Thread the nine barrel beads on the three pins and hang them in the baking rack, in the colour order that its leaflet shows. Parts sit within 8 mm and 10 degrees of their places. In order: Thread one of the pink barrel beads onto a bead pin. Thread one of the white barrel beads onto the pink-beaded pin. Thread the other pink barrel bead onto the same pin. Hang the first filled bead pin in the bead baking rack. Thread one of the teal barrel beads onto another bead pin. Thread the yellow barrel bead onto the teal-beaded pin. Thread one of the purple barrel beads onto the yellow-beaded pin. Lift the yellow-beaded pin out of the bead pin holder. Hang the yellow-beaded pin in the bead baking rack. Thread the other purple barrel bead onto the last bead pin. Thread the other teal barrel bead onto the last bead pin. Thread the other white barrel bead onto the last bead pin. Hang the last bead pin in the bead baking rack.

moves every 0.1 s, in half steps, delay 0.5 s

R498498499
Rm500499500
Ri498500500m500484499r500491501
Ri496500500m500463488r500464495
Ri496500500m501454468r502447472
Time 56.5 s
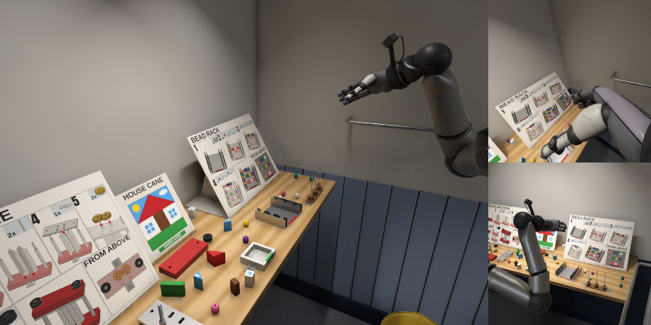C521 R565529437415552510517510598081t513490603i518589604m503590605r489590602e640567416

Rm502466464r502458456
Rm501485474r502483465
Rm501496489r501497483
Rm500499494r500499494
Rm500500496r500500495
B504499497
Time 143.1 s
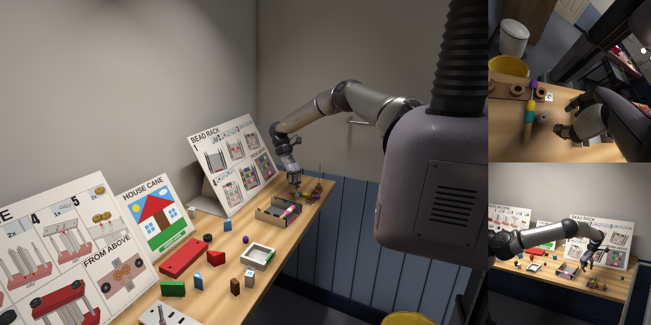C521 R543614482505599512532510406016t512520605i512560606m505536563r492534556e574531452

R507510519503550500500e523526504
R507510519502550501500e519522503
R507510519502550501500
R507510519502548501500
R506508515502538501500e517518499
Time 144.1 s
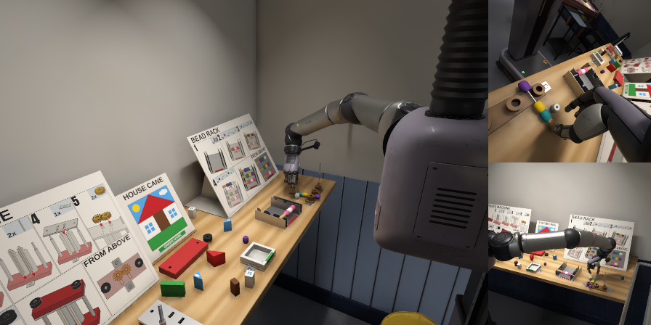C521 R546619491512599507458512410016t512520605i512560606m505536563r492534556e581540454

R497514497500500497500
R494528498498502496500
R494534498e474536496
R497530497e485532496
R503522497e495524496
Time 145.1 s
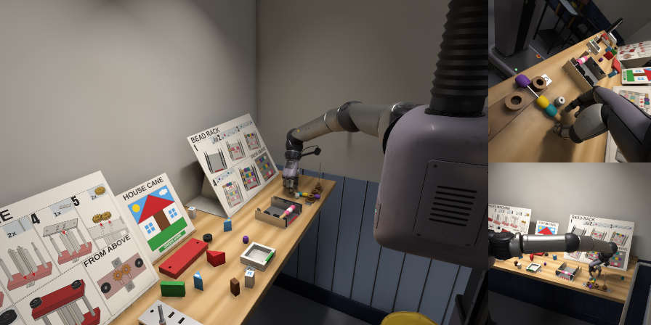C521 R545625492515599505449512415016t512520605i512560606m505536563r492534556e579546453

Rt500504500i500495500
R503500497t500505500i500494500
Rt500505500i500494500
R503502497t500504500i501493500
R500500497t500504500i501494500
Rt500504500i501493500
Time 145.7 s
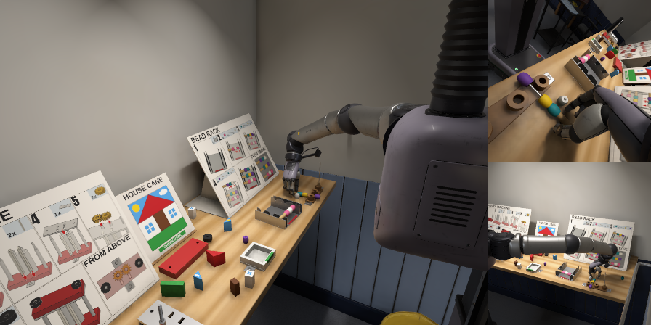C521 R546626492514599505449512415016t512520605i512560606m505536563r492534556e579548453

Rt500505500i501493499
Rt500503500i500495499
Rt501504499i501494498m500500499r500500499
Rt501509497i502490496m500500498r500500498
Rt501512496i502487495m500500497r500500497
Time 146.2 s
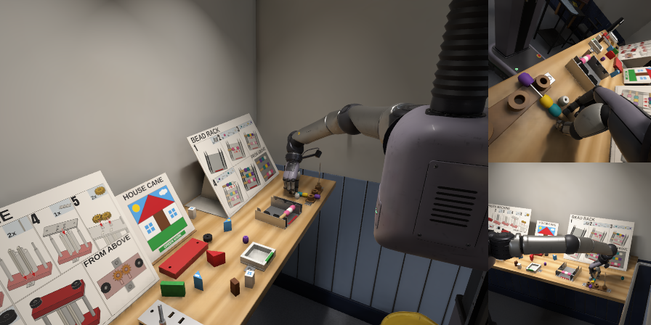C521 R546627492514599505449512415006t513526605i513551606m505536563r492534556e579548453

Rm500500497
Rt501512496m500500497r500500498
Rm500500497r500500498
R500496497501500496500r500500498
R498492499500502487500t501511496m500500497r500500498
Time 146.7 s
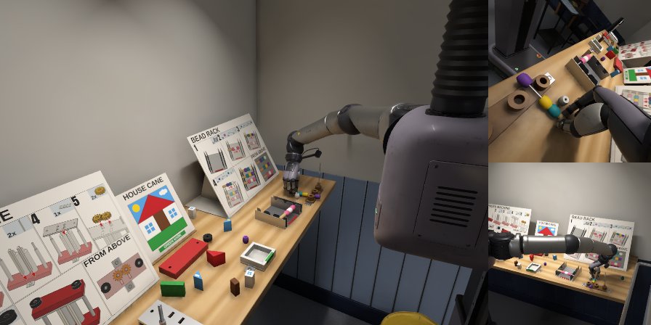C521 R546627492514599505449512415001t513528605i514547606m505537562r492534555e579548453

R497490497501504480500
R497488497502504476500m500500498r500500498
R494488498502504476500t501512496m500500498
R496486499501504474500
R497488497501504477500m500501498r500501499
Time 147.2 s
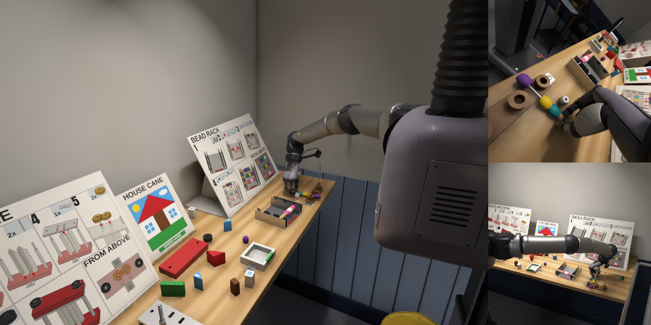C521 R546627492515599505449512415000t513529605i513546606m505537557r492534551e579548453

hold
hold
Rr500501499
hold
hold
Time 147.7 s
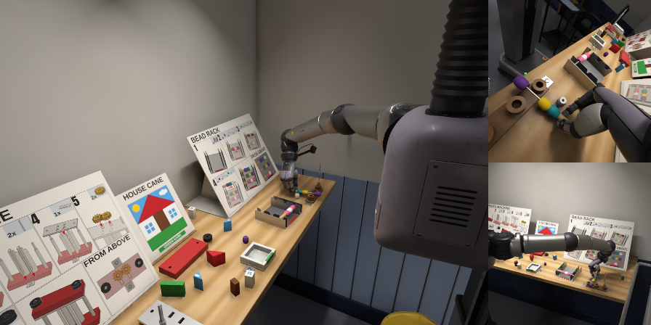C521 R546625492530595506450521416001t512528604i513546606m505537554r492534549e573548452

R494486492502496488500
R486476488505492478500
R480468483507486470500
R478468479507482470500
R477474475505472473500
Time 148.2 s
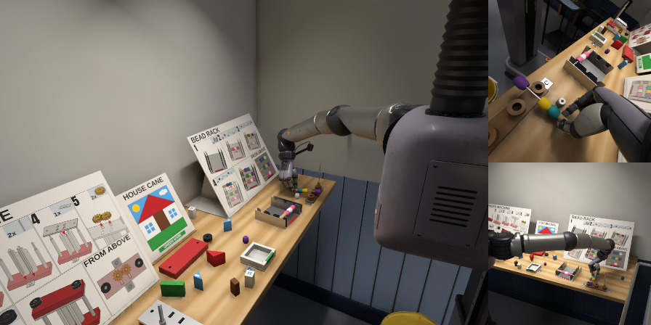C521 R546624492537593505450524417001t512528604i513546606m505538553r492535548e571548452

R478480473501464477500
R476484472498458480500
R476486469497456482500
R475486468496454483500
R476486467496454483500
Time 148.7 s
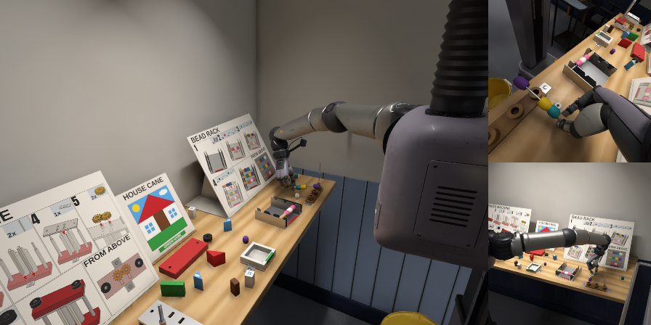C521 R544620491547588510458532415001t512528604i513546606m505538553r492535547e567545451

R476486467496454483500
R479488466498456480500
R479490466499460476500
R479490466503464471500
R480492465504466467500
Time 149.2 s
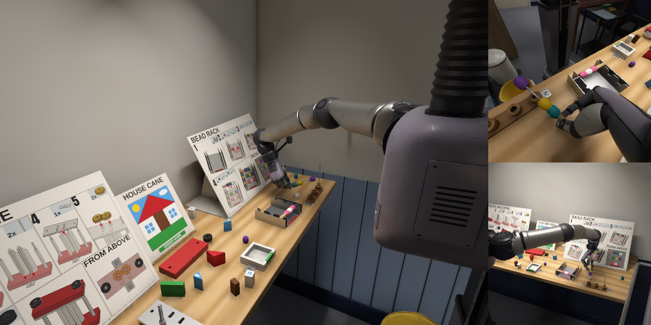C521 R539617486555580525488537408001t512528604i513546606m505538553r492535547e560542449

R480492465506466465500
R480492465507468464500
R480492465507468464500
R481492463506468465500
R484494466506468468500
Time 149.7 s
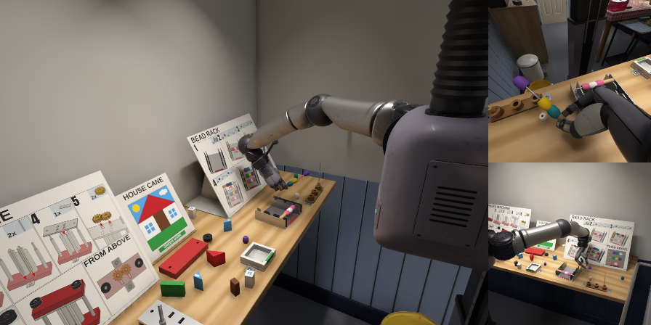C521 R534614480556572541522534409001t512528604i513546606m505538553r492535547e553540446

R489494475504478477500
R493496486503488487500
hold
hold
Rt503512496i502489496r499501500
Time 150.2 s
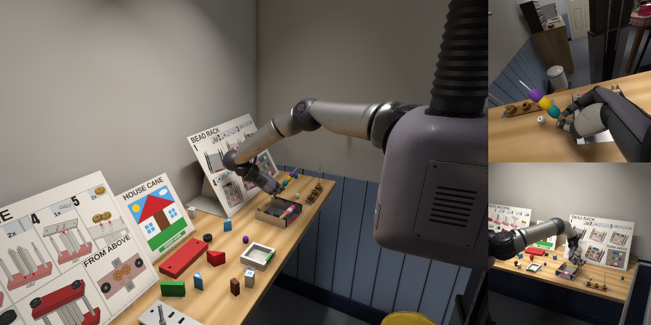C521 R530612473560554559554527420001t512528604i513546606m505538553r492535547e542541440

hold
R499498492493498505500
R497498479484492513500
R495498469473488519500
R493498465468486525500
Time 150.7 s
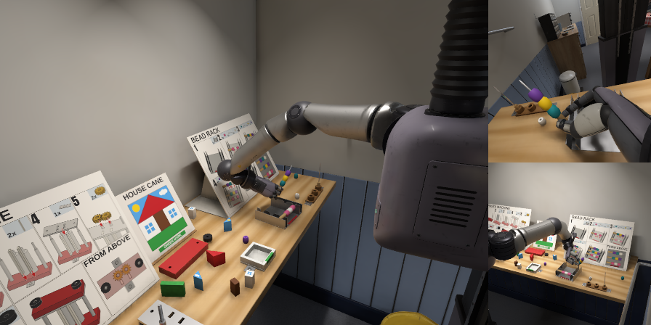C521 R528611471559546566564523427001t512528604i513546606m505538553r492535547e539543437

R493498462465484526500
R491498461464484527500
R491500461464484527500
R490500463464484527500
R491500464465484526500
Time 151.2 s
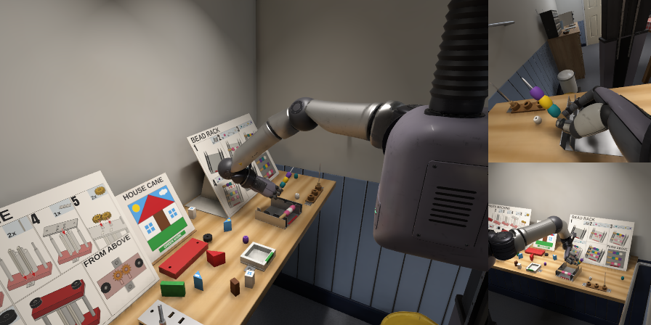C521 R527612468554554564566521428001t513528604i514546606m505538553r491536547e541539439

R491500464465484526500
R493500465465486526500
R491500464464486527500
R493502465464484527500
R493502465464484527500
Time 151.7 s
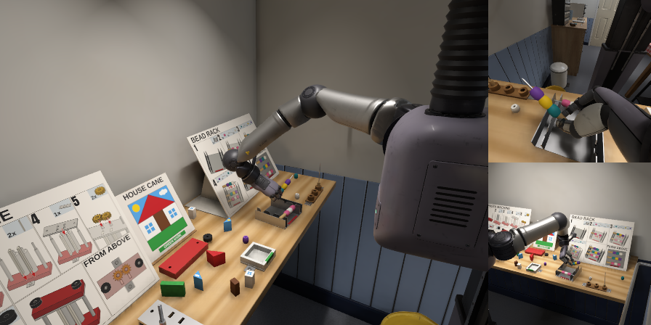C521 R525613461536576554570516430001t513528604i514546606m505538553r491536547e549532444

R493502471472486521500t500512496
R496500481481492513500
hold
hold
hold
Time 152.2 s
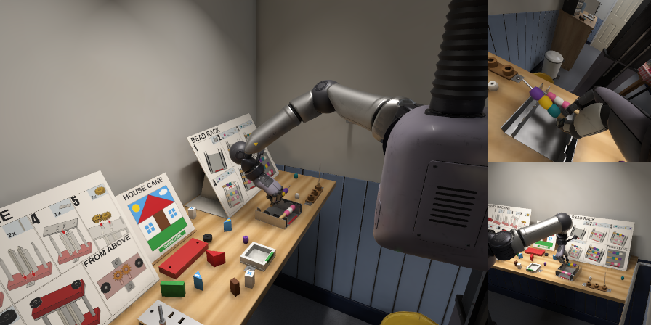C521 R522614453513594533576512436001t514528604i514546606m505538553r491536547e557530448

hold
R503508500497500503500
R504520498495500503500
R504526498495500503500
R501526498
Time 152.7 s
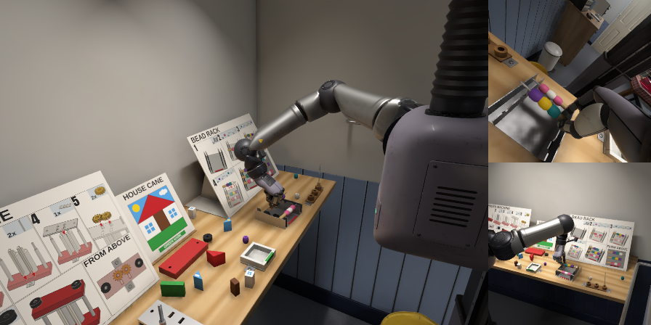C521 R521615449502598520578511439001t512529604i514547606m505538553r491536547e562531449

R501520498
R500516497
hold
R501504498
hold
